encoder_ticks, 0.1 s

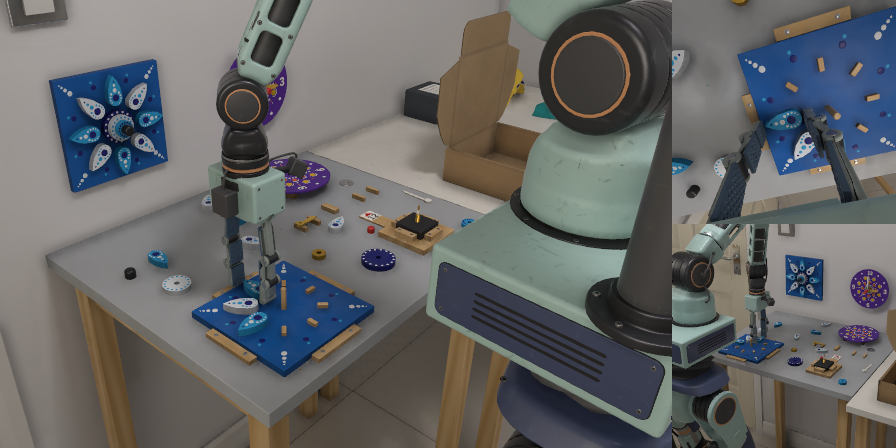R joints 7 51 23 113 -47 25 -41, 456 96 36, 0 0 -100, -100 -6 0, 56. Torso joints 428. Camera -173 578 562, 60 -64 -48, -72 -70 2
2125,2633,2311,3334,1516,2332,1577,56,428

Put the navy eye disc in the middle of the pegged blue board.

2146,2603,2333,3348,1535,2352,1564,64,429
